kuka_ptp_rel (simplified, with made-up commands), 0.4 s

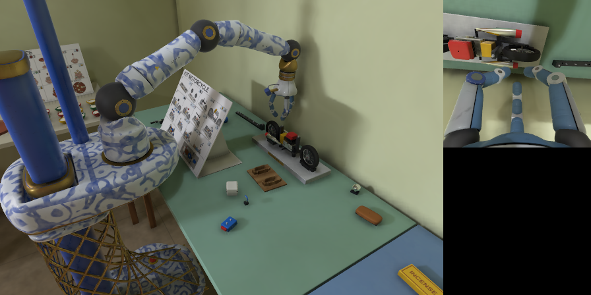R joints -10 61 -26 54 24 73 -77, 667 -12 135, -5 1 -100, 42 91 -1, 27, tips 0 -22 146, 19 11 147, -18 10 147. Torso joints 572. Base. Camera -48 -833 674, 40 74 -54, 87 -49 -3

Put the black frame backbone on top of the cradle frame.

PTP_REL {A1 -7.11, A2 2.07, A3 4.85, A4 -0.52, A5 -3.28, A6 -5.02, A7 -8.92}
GRIP(27.2)
SET_torso({t1 1.9})
